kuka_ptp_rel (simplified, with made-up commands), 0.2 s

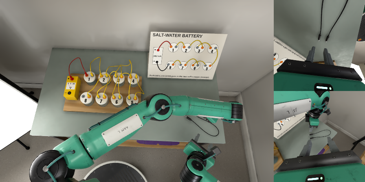R joints 100 23 -110 122 -142 75 102, 575 -8 249, 75 15 -65, 20 -98 0, 54. L joints 85 -2 -113 38 -89 95 -32, 731 96 103, -14 43 -89, -96 -29 0, 29. Torso joints 644. Base. Camera 283 101 1062, 24 29 -93, 79 -62 1

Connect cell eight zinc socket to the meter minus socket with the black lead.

R: PTP_REL {A1 0.00, A2 0.17, A3 -0.03, A4 0.12, A5 -0.09, A6 -0.07, A7 0.02}
L: PTP_REL {A1 -1.95, A2 -1.64, A3 -0.81, A4 -3.20, A5 -0.84, A6 -0.84, A7 -1.34}
